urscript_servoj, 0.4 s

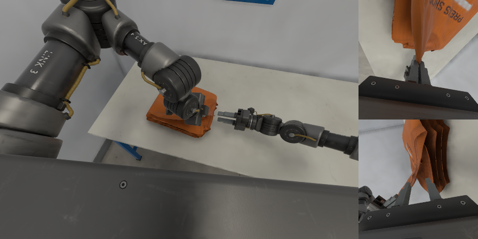R joints 52 60 -95 109 3 19 -39, 458 -168 111, 28 93 -24, -7 -23 -97, 39. L joints 101 -1 -104 127 -65 -34 114, 412 -68 199, 40 -42 -82, 88 -8 47, 3. Torso joints 767. Base. Head 5 60. Camera 117 6 646, 50 4 -87, 9 -100 0
servoj([0.9096, 1.0554, -1.6591, 1.9096, 0.0482, 0.3402, -0.6724]) # right
rq_move(164) # right
servoj([1.7664, -0.0174, -1.8182, 2.2193, -1.1317, -0.5985, 1.9835]) # left
rq_move(247) # left
set_torso([0.767])
set_base([0.000, 0.000, 0.0000])
set_head([0.0878, 1.0462])

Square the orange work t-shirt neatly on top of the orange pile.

servoj([0.9436, 1.0293, -1.6592, 1.8689, 0.0027, 0.3980, -0.6697]) # right
rq_move(152) # right
rq_move(244) # left
set_base([0.000, 0.000, 0.0001])
set_head([0.0866, 1.0461])
